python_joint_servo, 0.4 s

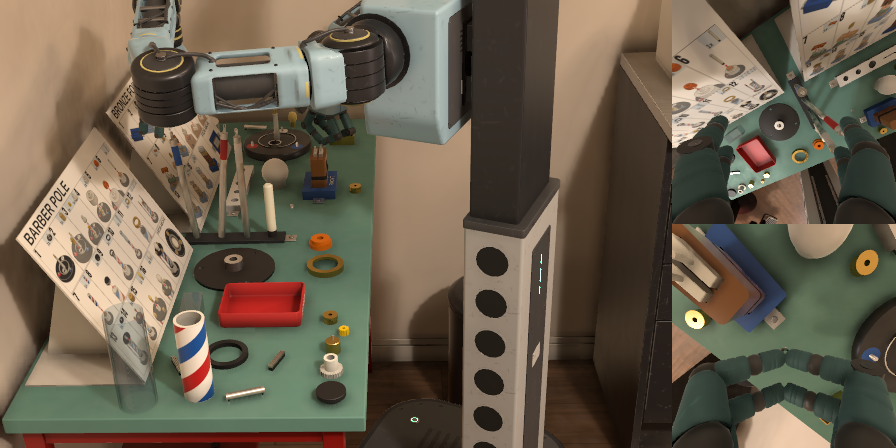R joints 89 64 -118 114 76 -63 72, 401 -272 63, 1 0 -100, 95 -32 1, 0, tips 19 -6 109, 19 8 109, -19 6 108, -19 -6 108. L joints 88 43 -77 101 91 -102 143, 472 161 282, 0 0 -100, -10 -100 0, 112, tips 19 66 131, 19 -66 131, -19 -66 131, -19 66 131. Torso joints 714. Base. Camera -556 1457 906, 43 -77 -47, -89 -46 -5
right.servo_j([1.551, 1.115, -2.067, 1.985, 1.332, -1.099, 1.257])
right.gripper.move(0.000)
right.move_thumb(0.019, -0.006, 0.109)
right.move_index(0.019, 0.008, 0.109)
right.move_middle(-0.019, 0.006, 0.108)
right.move_ring(-0.019, -0.006, 0.108)
left.servo_j([1.538, 0.743, -1.344, 1.769, 1.586, -1.775, 2.498])
left.gripper.move(0.112)
left.move_thumb(0.019, 0.066, 0.131)
left.move_index(0.019, -0.066, 0.131)
left.move_middle(-0.019, -0.066, 0.131)
left.move_ring(-0.019, 0.066, 0.131)
torso.move(0.714)
base.move(0.000, 0.000, 0.000)

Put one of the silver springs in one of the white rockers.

right.servo_j([1.608, 1.041, -1.951, 2.186, 1.380, -1.280, 2.108])
right.move_thumb(0.019, -0.003, 0.107)
right.move_index(0.019, 0.002, 0.105)
right.move_middle(-0.019, 0.003, 0.106)
right.move_ring(-0.019, -0.002, 0.106)
left.servo_j([1.537, 0.743, -1.345, 1.769, 1.585, -1.774, 2.498])
